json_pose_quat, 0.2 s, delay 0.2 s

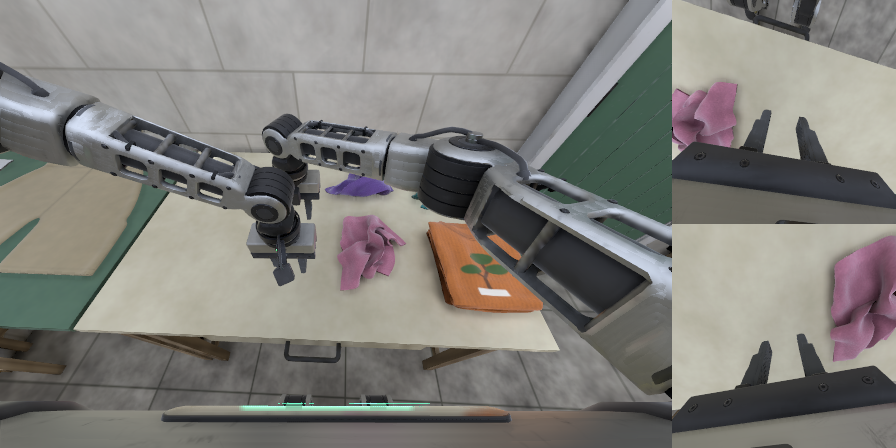R 481 92 909, -1 0 -100, -1 -100 0, 36. L 336 93 908, 0 1 -100, 1 100 1, 36. Base. Head 0 52. Camera 115 0 1336, 62 0 -79, 0 -100 0
{"right": {"position": [0.481, 0.092, 0.909], "rotation": [0.002, -1.000, 0.003, 0.003], "gripper": 0.036}, "left": {"position": [0.336, 0.093, 0.908], "rotation": [0.001, -0.003, -1.000, -0.003], "gripper": 0.036}, "base": [0.000, 0.000, 0.000], "head": [0.001, 0.907]}

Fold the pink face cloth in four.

{"right": {"position": [0.481, 0.093, 0.909], "rotation": [0.001, -1.000, 0.003, 0.003]}, "left": {"position": [0.336, 0.094, 0.908]}, "base": [0.003, 0.000, -0.020]}
